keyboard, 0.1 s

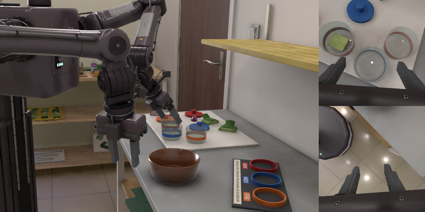R -76 355 841, 7 98 17, 91 1 -42, 46. L 49 396 1342, 49 82 28, 55 -5 -83, 98. Base. Camera 490, 1 25 97, 100 -2 0

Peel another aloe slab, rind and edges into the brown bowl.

L> d5 r4 w8 k5 q7 l2 x40
